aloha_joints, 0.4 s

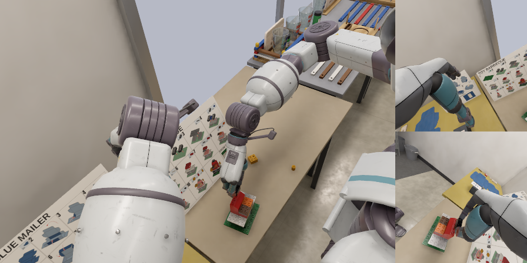R joints 86 34 -93 121 80 -50 -15, 430 99 174, -2 1 -100, -16 99 1, 13, tips 21 36 153, 23 82 154, 9 55 80. L joints 105 80 -66 134 78 -86 53, 521 329 505, 0 0 -100, -100 0 0, 119, tips 22 14 152, 30 -130 154, 6 -130 154. Torso joints 534. Base. Camera 110 517 1052, 50 -46 -74, -76 -64 -12
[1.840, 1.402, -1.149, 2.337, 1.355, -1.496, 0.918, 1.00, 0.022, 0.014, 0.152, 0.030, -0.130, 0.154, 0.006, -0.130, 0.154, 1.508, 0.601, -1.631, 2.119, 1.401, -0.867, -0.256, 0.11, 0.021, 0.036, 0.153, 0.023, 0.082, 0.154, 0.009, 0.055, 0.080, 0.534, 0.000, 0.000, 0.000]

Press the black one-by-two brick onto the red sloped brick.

[1.839, 1.403, -1.149, 2.337, 1.355, -1.493, 0.918, 1.00, 0.022, 0.014, 0.152, 0.030, -0.130, 0.154, 0.006, -0.130, 0.154, 1.478, 0.579, -1.642, 2.086, 1.380, -0.850, -0.283, 0.00, 0.023, 0.052, 0.148, 0.025, 0.065, 0.149, 0.009, 0.055, 0.080, 0.534, 0.000, 0.000, 0.000]
